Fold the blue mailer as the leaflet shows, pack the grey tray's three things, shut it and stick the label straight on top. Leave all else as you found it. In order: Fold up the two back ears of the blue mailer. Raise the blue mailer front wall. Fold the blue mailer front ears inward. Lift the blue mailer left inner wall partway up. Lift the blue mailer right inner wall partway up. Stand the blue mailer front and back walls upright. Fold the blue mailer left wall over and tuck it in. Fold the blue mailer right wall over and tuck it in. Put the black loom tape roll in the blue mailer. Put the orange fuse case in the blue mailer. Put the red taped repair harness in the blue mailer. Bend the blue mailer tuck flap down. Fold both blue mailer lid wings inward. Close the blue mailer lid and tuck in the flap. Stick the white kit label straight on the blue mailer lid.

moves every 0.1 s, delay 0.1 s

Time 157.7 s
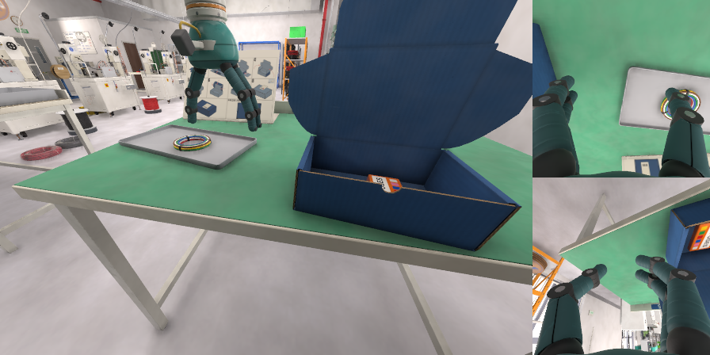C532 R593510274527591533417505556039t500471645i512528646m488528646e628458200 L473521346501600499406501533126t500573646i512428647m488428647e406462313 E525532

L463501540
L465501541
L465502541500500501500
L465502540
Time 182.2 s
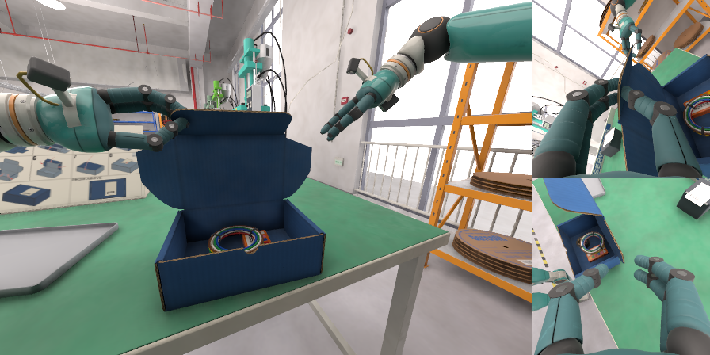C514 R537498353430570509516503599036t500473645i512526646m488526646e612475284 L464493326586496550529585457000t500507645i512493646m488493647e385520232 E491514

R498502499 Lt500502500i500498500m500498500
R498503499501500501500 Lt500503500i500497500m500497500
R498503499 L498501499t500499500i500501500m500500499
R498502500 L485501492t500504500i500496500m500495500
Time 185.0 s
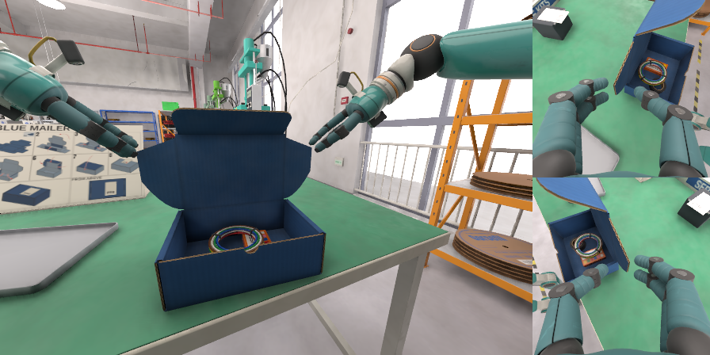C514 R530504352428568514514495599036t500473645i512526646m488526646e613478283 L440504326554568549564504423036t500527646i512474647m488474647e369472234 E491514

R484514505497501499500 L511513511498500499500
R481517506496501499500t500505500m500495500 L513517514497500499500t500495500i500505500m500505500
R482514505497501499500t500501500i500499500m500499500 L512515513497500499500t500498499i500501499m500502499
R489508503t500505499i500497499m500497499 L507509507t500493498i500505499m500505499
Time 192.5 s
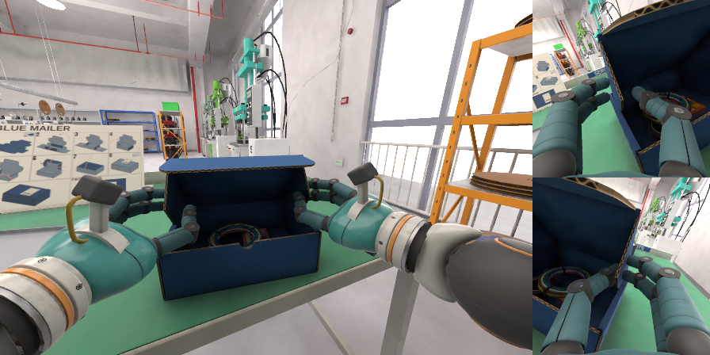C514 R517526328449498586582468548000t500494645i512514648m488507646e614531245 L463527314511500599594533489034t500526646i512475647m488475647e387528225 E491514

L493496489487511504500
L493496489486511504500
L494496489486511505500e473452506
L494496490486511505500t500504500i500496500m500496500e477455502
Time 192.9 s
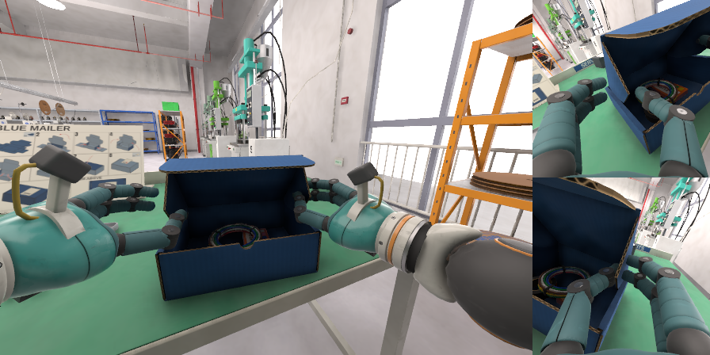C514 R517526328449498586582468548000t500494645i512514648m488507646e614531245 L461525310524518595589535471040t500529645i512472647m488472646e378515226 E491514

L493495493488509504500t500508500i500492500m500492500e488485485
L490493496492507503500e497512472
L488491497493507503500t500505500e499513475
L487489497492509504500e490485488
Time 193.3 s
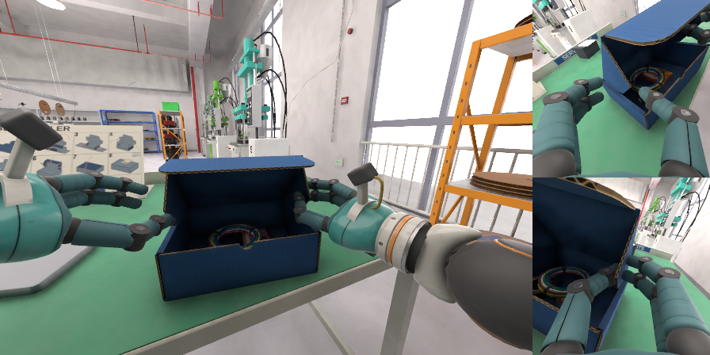C514 R517526328448498586582468548000t500494645i512514648m488507646e614531245 L457523306536537585581534451053t500536645i512465647m488466646e371508218 E491514

L486486497490511506500e481449499
L484485497489512507500
L484484497488512507500
R500504501 L486485498487511507500
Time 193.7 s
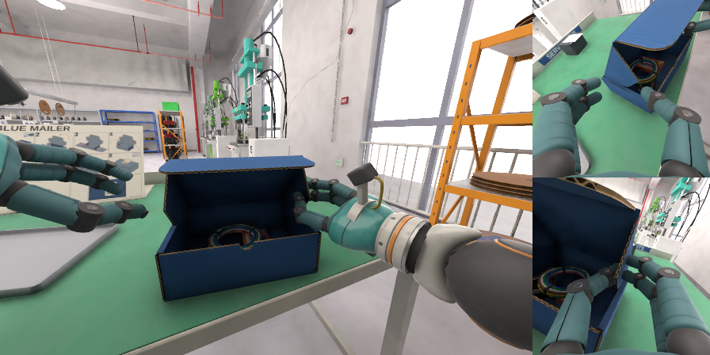C514 R517527328449498586582468548000t500494645i512514648m488507646e614531244 L451517304545553572568532434056t500537645i512464647m488464646e364482218 E491514

L488482500487510507500t500501500i500499500m500499500
L492482501487509508500t500502500i500498500m500498500
L497483501487509509500
L502484502487508509500m500498500
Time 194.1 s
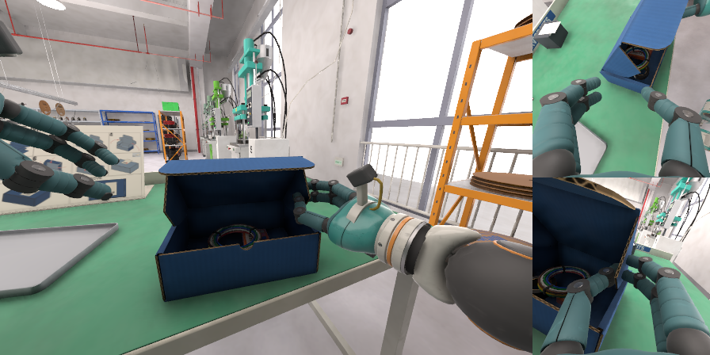C514 R517527328449498586582468548000t500494645i512514648m488507646e614531244 L446509303547570554554525420058t500538645i512463647m488463646e365468223 E491514

L505484504486507510500
L508483506487506511500
L511483507487505512500
L513484507487504513500
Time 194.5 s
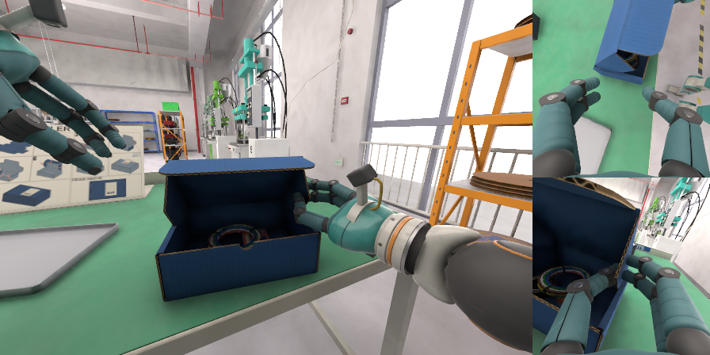C514 R517527328449498586582468548000t500494645i512514648m488507646e614531244 L449502305539586533542516410059t500539645i512463647m488462646e372467241 E491514

L514485508488504513500
L517486509488504513500
L521487509488504513500
L529491511490504513500
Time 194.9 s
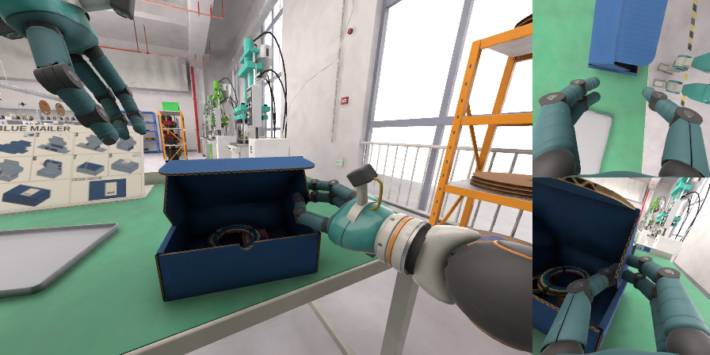C514 R517527328449498586582468548000t500494645i512514648m488507646e614531244 L455495308523596513533505406059t500539645i512462647m488462646e387461261 E491514

L539498512492505512500
L546505513495505510500
L548509513498504507500
L548511513499503506500
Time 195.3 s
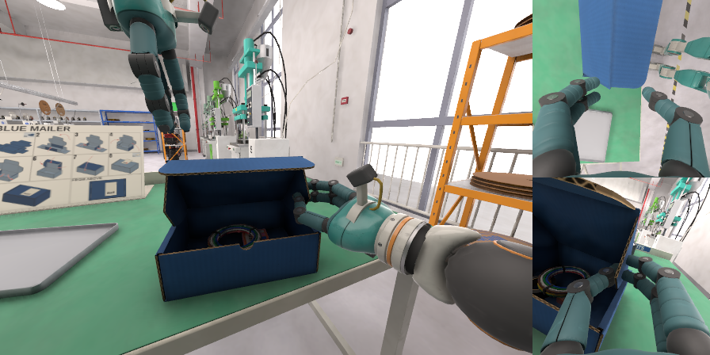C514 R517527328449498586582468548000t500494645i512514648m488507646e614531244 L473495313507600502526500403059t500539645i512462647m488462646e411458276 E491514

L548512513499503506500
L535509509499503504500
L515504504
hold
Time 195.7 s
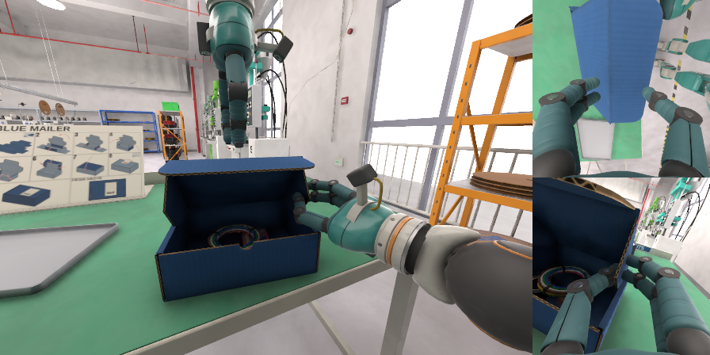C514 R517527328448498586582468548000t500493645i512513648m488506646e613531244 L490499317499600499522499402059t500539645i512462647m488462646e427458282 E491514

hold
L500502500
L501509500
L501516499
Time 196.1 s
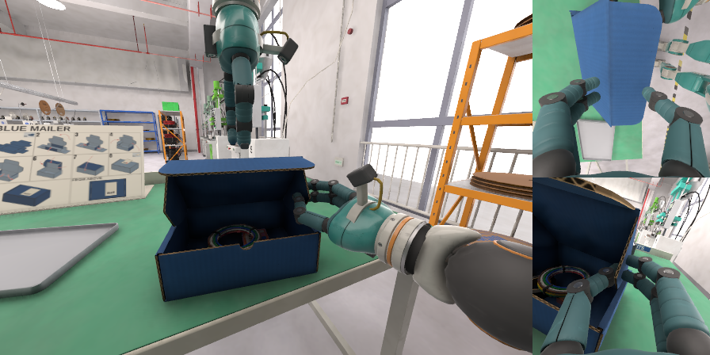C514 R517527328449498586582468548000t500493645i512513648m488506646e614531244 L490500317500600500522500402059t500539645i512462647m488462646e427459282 E491514

Ri500484494m500492497 L500519499500499500500
Rt500511495i500488496m500494498 L501518499
Rt500504498i500496499m500498499 L501511499e498502500
Rt500499500i500501500m500501500 L500505499
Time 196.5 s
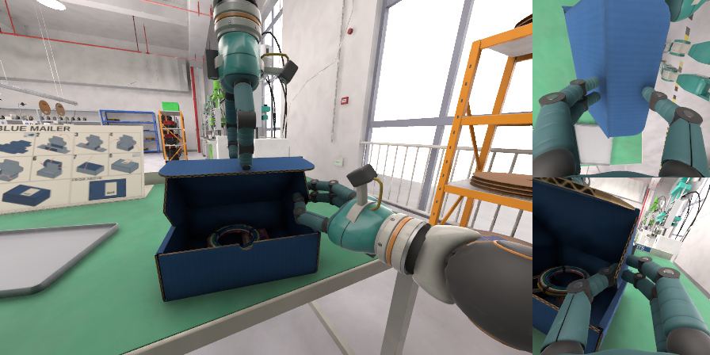C514 R517527328449498586582468548000t500493645i512513648m488507646e614531244 L490507317500600500523500403059t500539645i512462647m488462646e426462282 E491514

Rt500498500i500502500m500502500
Rt500497500i500503500m500503500 L500501500t500501500
Rt500496500i500504500m500504500 L500502499
Rt500487500i500510499m500512500
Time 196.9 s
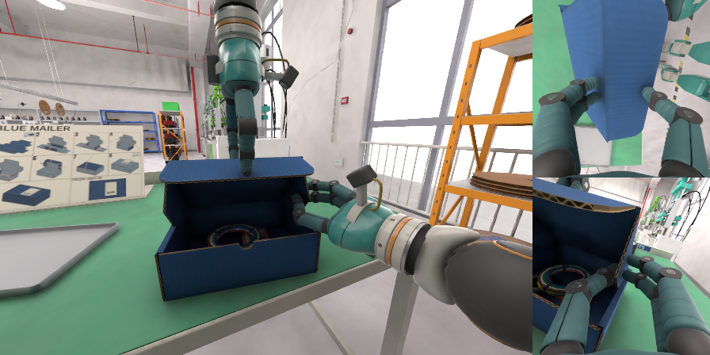C514 R517527328448499586581468548006t500490646i512516648m488509646e614531244 L490508317500600500523500403060t500539645i512462647m488462646e426462282 E491514

Rt500487500i500508499m500513500 L500502499
R501500500t500497500i500497499m500503500
R504499498497496497500t500494499i500502499m500507500 L500502499
R507497495493492494500t500492500i500506500m500508501 L501503499
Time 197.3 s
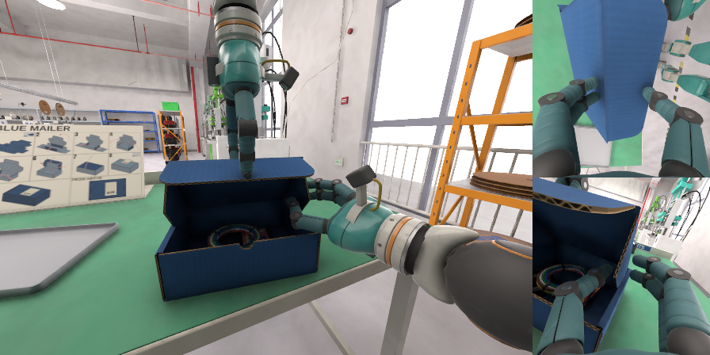C514 R517527328448500585581467549023t500480646i512521647m488519646e616528246 L490508316500600500523500403061t500539645i512462647m488462646e426462282 E491514

R509496494492491492500i500507500m500509500 Lm500500501
R509497494492491492500 L500502499
R509497495491491492500 L500502499
R508496495491491492500 L500503499m500501500
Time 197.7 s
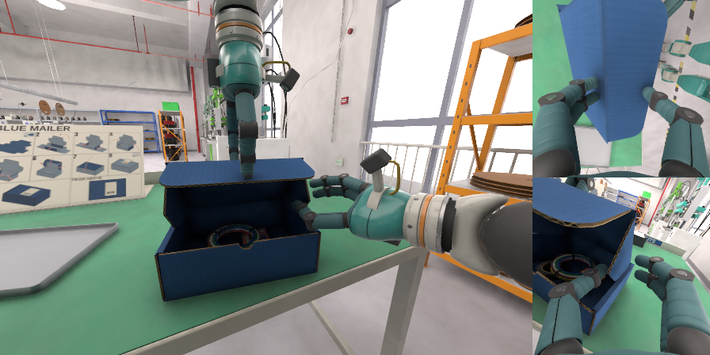C514 R521526325438516577569465563039t500472646i512527647m488528646e627508253 L490509316500600500523500403061t500539645i512462647m488461647e426463282 E491514

R508497494492491492500 L500503499
R509497495492491492500t500496500i500504500m500504500 L500502499m500502500
R514494503490492491500t500493500i500506500m500506501 L500502499500500500500
R518491512489492490500t500494500m500505500 L500502499
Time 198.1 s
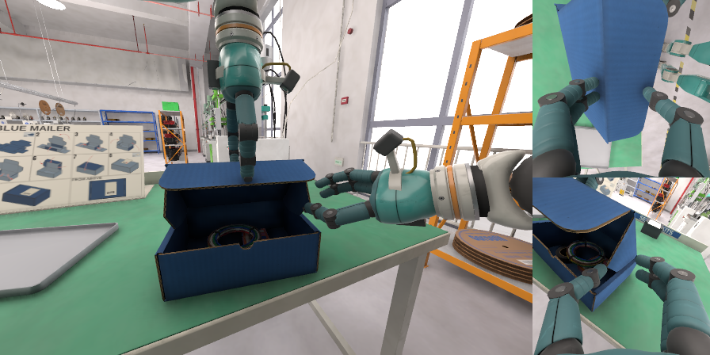C514 R525525323431534564555467576043t500469646i512529647m488530646e632485258 L491509316500600500523500403061t500540645i512462647m488461647e426463282 E491514

R516491513491493492500t500497500
R512493510493495495500 L500502500500500500500
R509495508493496495500e494471506
R508496508494497495500e495472505 L500501499t500499500i500501499
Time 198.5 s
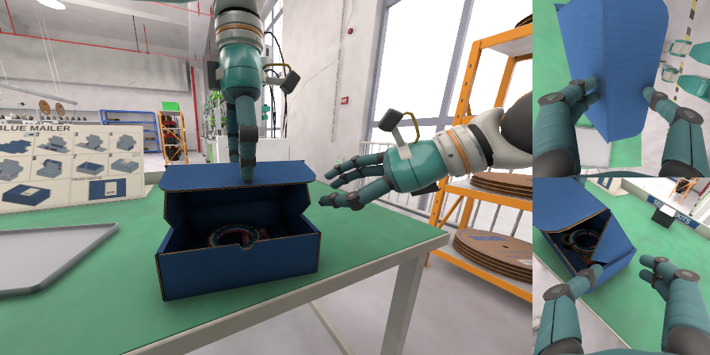C514 R531522328431549553545471585051t500465646i512533647m488534646e631465261 L491510315500600500523500403061t500540645i512462647m488462647e425463282 E491514

R507496507494497496500e491471507 L500501499501500500500
R505496508494497496500 Lm500501499
R504496509494498496500 Li500501500
R503499509494499496500
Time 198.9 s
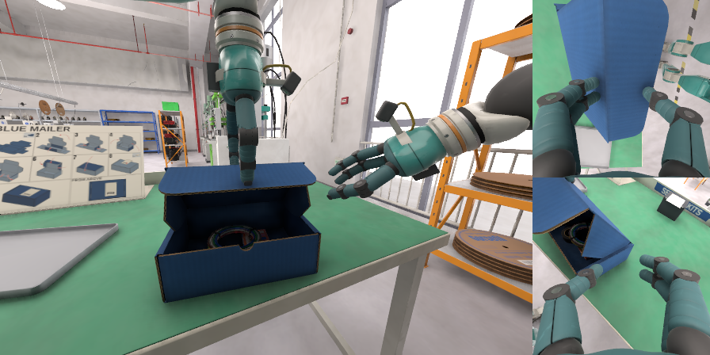C514 R534521331432557545539477589051t500465646i512533647m488534646e627454265 L491511315500600502523502403060t500539645i512462646m488462646e425463281 E491514

R503498509494499497500 L500501500i500500501m500501500
R503499509492498497500
R500499515489499496500 Li500500501
R496499522485500495500 L500502499501500500500
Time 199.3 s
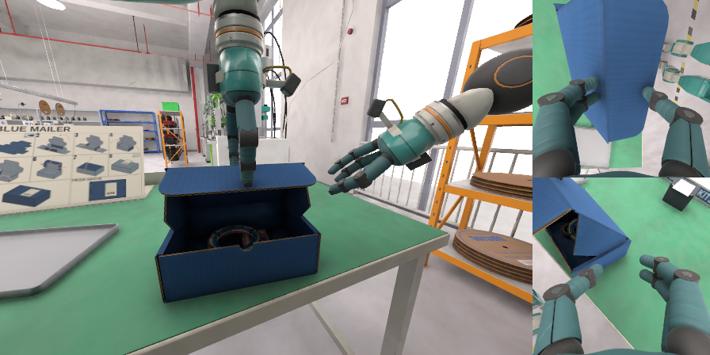C514 R535520335434565537537485592051t500465646i512533647m488534646e624454268 L491511315500600501523502403060t500539645i512462647m488462646e425463282 E491514

R492500525482501495500
R489502525482502495500 L500502499
R488503525483503495500e467501532 L501502499m500501501
R487503525483504495500 L501502499501500500500
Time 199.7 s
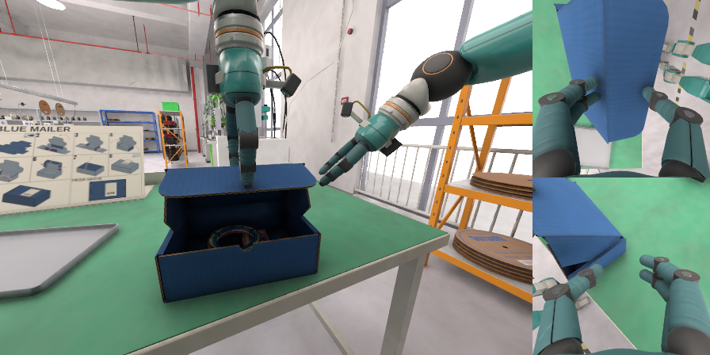C514 R532521346439577519538507592051t500465646i512533647m488534646e612455282 L491511315500600503523503403060t500539645i512462647m488462646e425464282 E491514

R486504524483505496500 Li500501500
R484504523483506496500 L500501500
R483507521484506495500 L500502499
R480508519485507495500 L500502499501500501500
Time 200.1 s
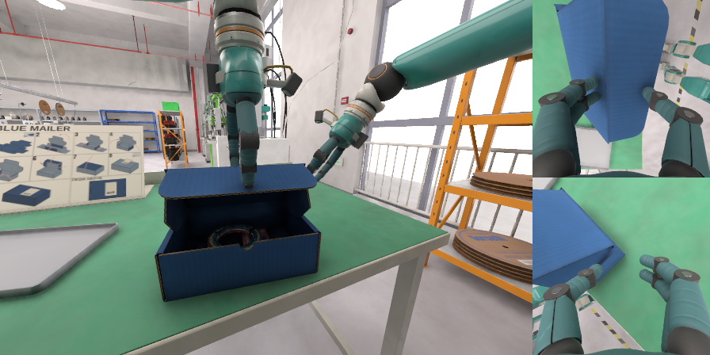C514 R526522354444583504544526586051t500465646i512533647m488534646e599457292 L491511315500600504523504403060t500539645i512462647m488462647e425464282 E491514

R476509515486510495500 L500502499
R473510510487512495500
R471511505489513494500 L500502499
R469513501491514494500e466503506 L500502499501500500500i500501499m500500499
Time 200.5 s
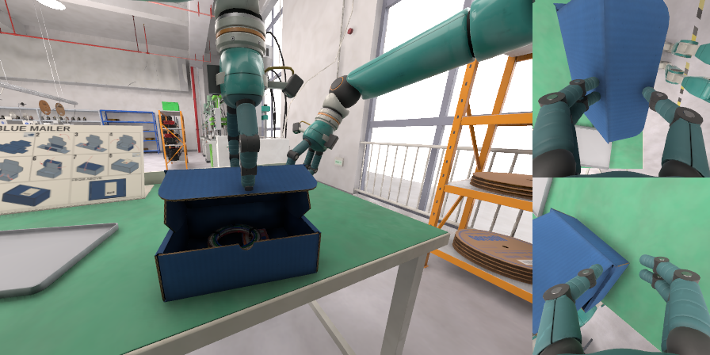C514 R514527361451587490560541569051t500465646i512533647m488534646e574464301 L491512314499600505523505403060t500539645i512462647m488462647e425464282 E491514

R467514497492516494500e471500504 L500502499
R466515494493516494500e473501502 L500502499
R466514494494516494500 L500501499
R467514493494515494500 L501501499501500500500
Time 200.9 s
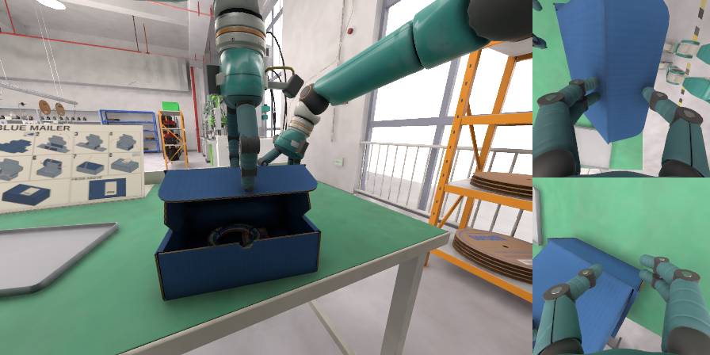C514 R501532359456589490575543550051t500465646i512533647m488534646e564464302 L491512314498600506523506403060t500539645i512462646m488462646e424464282 E491514

R473517488495511496500 L501502499
R481518485497507498500 L500502499
R489518483 Li500501501m500501501
R493516483 L501501499501500500500
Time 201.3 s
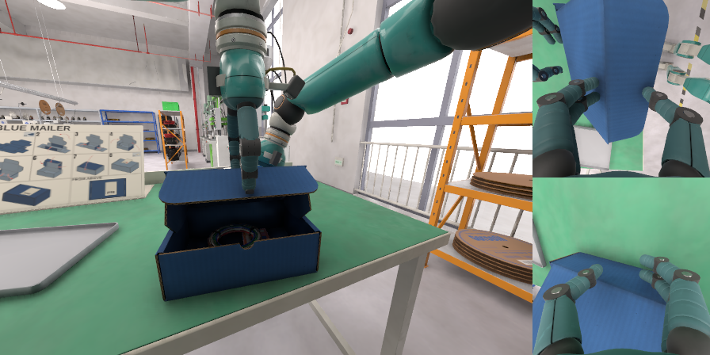C514 R489540354460591490585541532051t500465646i512533647m488534646e556466302 L491512314498600507523507403060t500539645i512462646m488462646e424464282 E491514

R497510489 Lt500501501
L500501500
hold
Lt500499500i500499500
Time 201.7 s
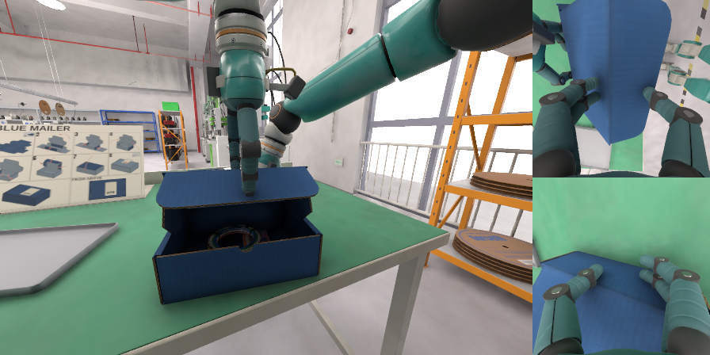C514 R488544350460591491585540533051t500465646i512533647m488534646e557466302 L491513313498600508523508403061t500540646i512463647m488462647e424464282 E491514

Lm500499500
L500502499502500501500
L501507495508500502500
L501513493513501503500t500499500
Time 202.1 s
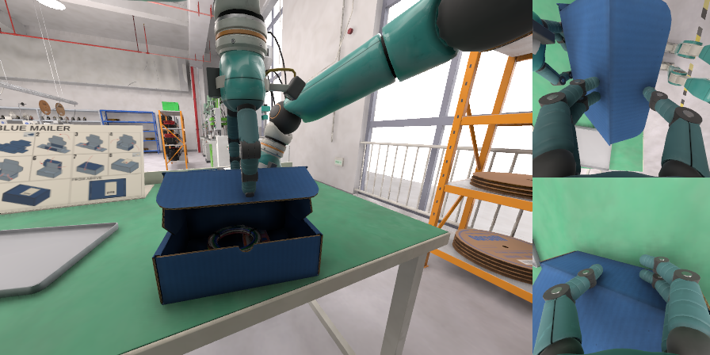C514 R488544350460591491585541533051t500465646i512533647m488534646e557466302 L491513313498600509523509403061t500540646i512462647m488462647e424464282 E491514

Rm500500501 L500518497515501503500t500499500
L499520503514500503500t500499499
L498520509m500501499
L498520511i500501499
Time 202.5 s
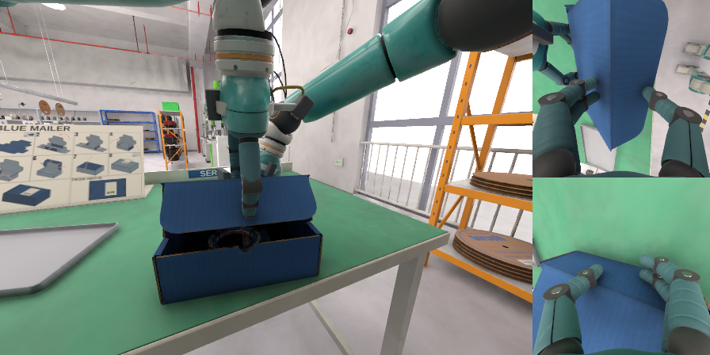C514 R488544350460591491585541533052t500465646i512533647m488534647e557466303 L491521313493595530521531407061t500540645i512461647m488461647e422467282 E491514

L499520504499500500500
L500519497498500499500
L500512497t500493499i500503500m500504500
L500505500t500493500i500503501
